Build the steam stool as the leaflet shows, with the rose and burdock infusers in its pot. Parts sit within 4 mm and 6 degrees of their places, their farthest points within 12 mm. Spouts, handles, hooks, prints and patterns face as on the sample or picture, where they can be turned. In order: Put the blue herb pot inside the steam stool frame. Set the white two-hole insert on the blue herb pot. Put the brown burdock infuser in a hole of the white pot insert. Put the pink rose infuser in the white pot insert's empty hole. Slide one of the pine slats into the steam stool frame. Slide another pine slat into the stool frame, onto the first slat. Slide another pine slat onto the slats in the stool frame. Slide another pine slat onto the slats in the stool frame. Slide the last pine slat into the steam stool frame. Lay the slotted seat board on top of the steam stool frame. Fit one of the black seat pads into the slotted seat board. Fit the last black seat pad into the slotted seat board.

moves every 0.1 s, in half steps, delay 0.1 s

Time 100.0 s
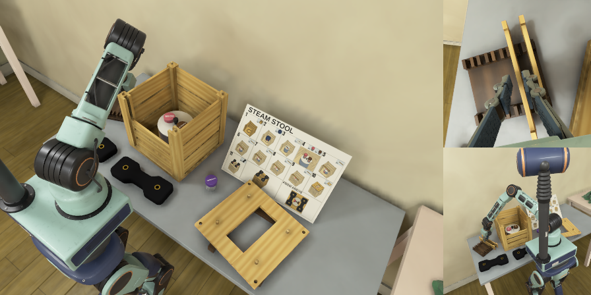C551 R416756527508592539598500479022e443630447

hold
hold
R499514497
R499530497501498498500
R499538497
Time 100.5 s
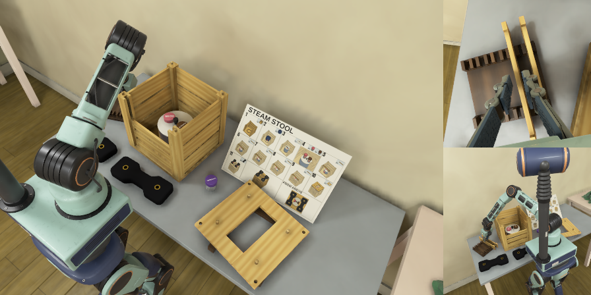C551 R416758527508592539598501479022e443632447

R500536500500500500500
R500530500
R500524500
R500512500
R500504500
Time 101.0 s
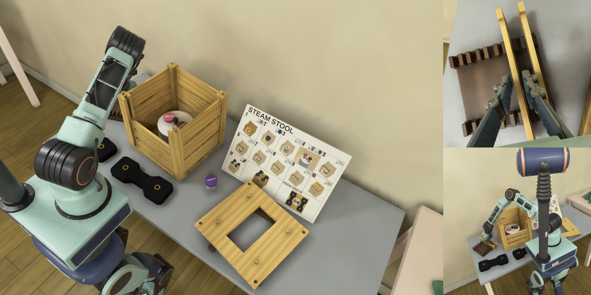C551 R416766527508592539598500480022e441637450

hold
R500500500500500500478
hold
hold
hold
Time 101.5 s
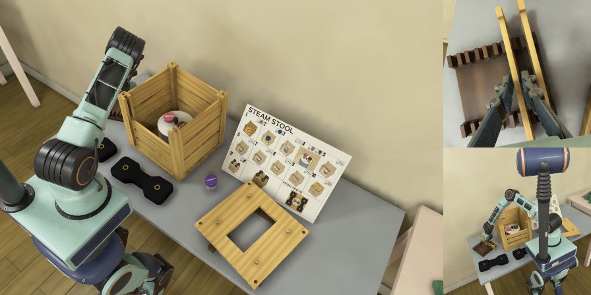C551 R416767527508592539598500480018e441638450

hold
hold
hold
hold
R500480500
R500458500
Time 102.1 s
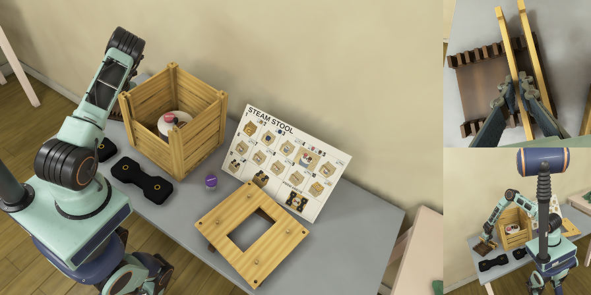C551 R416767527508592539598500480008e441638450

R501438498e514460480
R501428498500502500500e516456477
R499418497500506500500
R502410497500514500500
R503408490498524499500
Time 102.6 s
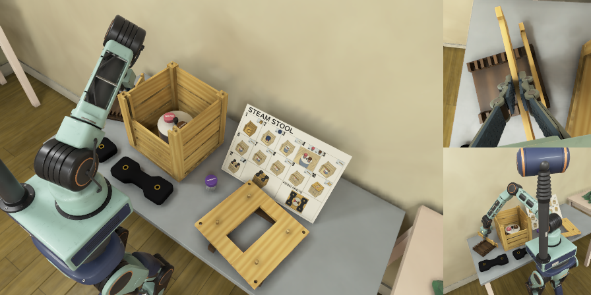C551 R417748527509591540597500477008e443626445

R505408487498532499500
R506412485500536500500
R506418482500538500500
R510420480500538500500
R509418477500538500500e489462472
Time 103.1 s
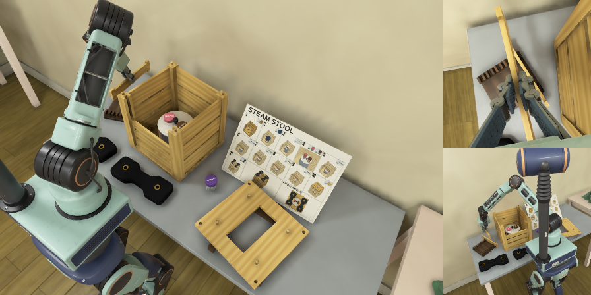C551 R418724523521591535585500448008e439611436

R512418472497536501500
R516424470498536499500
R516432465500538500500
R516438461500538500500
R519446460498538499500
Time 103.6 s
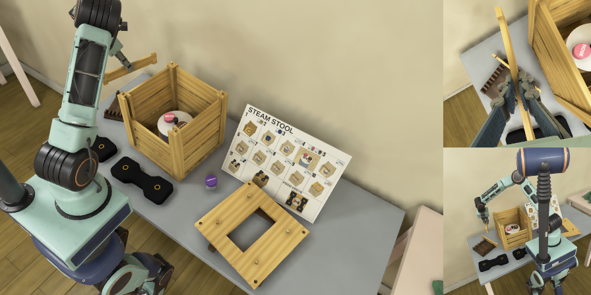C551 R421705516531591527565500424008e436600428

R520456458498538499500
R521464457498538499500
R522468455500536500500
R523472453500536500500
R523476451498538499500
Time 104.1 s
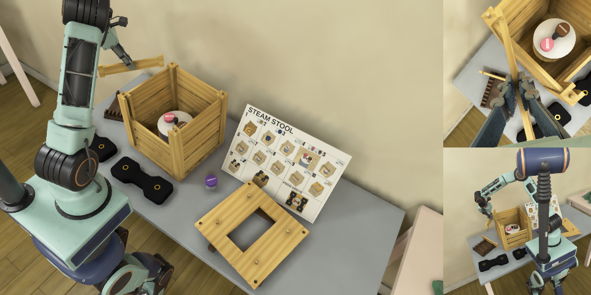C551 R427692503538591513531501405008e433593420

R524480449498538499500
R525484447498538499500
R526488445499538502500
R526490445499536502500
R527494444498536499500
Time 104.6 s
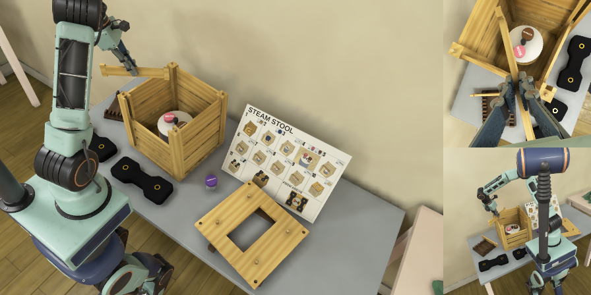C551 R433688490540592500499500400008e432588414

R527496444498538499500
R528498442500538500500
R528500437500538500500
R528504438498536499500
R528506437497536501500
